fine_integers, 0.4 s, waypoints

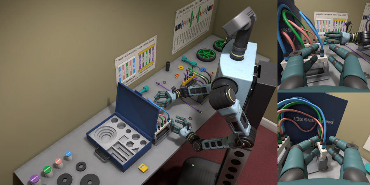R 456 -72 149, 67 75 2, 74 -66 12, 25, tips 18 -20 131, 19 21 131, -19 20 131, -19 -20 131. L 301 52 146, 84 -55 3, -55 -84 -2, 24, tips 19 20 131, 19 -20 131, -19 -25 132, -19 20 131. Base. Camera 95 1187 1447, 27 -68 -68, -93 -36 0
45569,-7242,14910,-16889,-8855,-18194,2454,1830,-2024,13113,1857,2050,13084,-1857,2015,13094,-1857,-2013,13083,30118,5173,14577,18628,-5744,19270,2435,1866,2030,13132,1857,-2025,13119,-1857,-2480,13211,-1857,1991,13081,0,0,0

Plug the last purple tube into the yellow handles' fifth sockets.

41530,-8585,19402,-17738,-10849,-17551,2420,1830,-2084,13100,1857,2037,13090,-1857,2061,13092,-1857,-2055,13081,28047,3994,14451,17807,-8102,16997,2394,1865,2072,13154,1857,-2059,13141,-1857,-2074,13140,-1857,1994,13074,4,-10,0
